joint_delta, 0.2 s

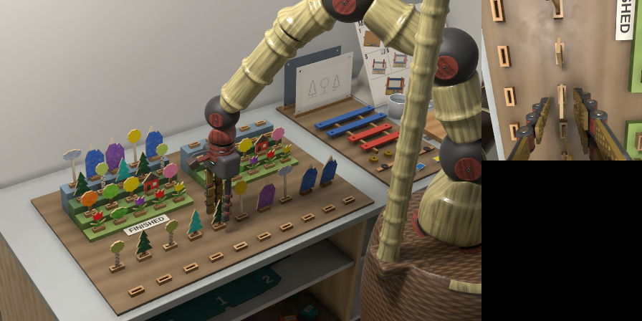R joints -54 22 32 92 1 33 125, 354 453 68, -1 0 -100, 95 32 -1, 36. Torso joints 258. Base. Camera -1031 849 1155, 80 -26 -55, -28 -96 4

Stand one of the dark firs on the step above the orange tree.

R500500500500500500500464 B500500500
